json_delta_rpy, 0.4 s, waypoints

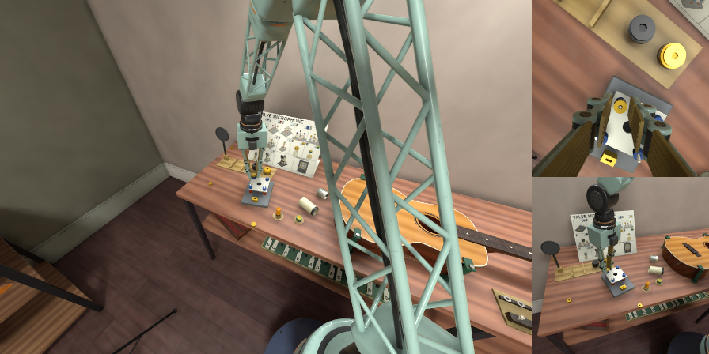R 726 210 89, 0 0 -100, 4 -100 0, 27. Base. Head -5 42. Camera 63 203 653, 74 -6 -67, -8 -100 0

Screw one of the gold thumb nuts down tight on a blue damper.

{"arm": {"position": {"x": -0.1, "y": 0.3, "z": -0.1}, "rotation": {"roll": -0.4, "pitch": 0.1, "yaw": 38.6}}, "base": {"forward": -0.2, "left": 0.1, "turn_left": 0.0}}
